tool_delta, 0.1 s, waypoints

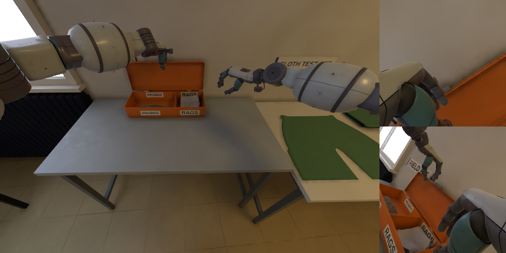R 187 376 671, -36 86 36, -61 -51 61, 30, tips 21 33 154, 30 83 155, 6 83 155. L -156 312 836, 1 91 41, -2 41 -91, 28, tips 21 -34 153, 30 -82 154, 6 -83 154. Base. Head 0 45. Camera 1447, 0 71 71, 100 0 0

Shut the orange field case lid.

R500501500500499501500t500500500i500500500m500500500 L499492499500500499494t501498500i500502500m500501500 B500500500 E501497
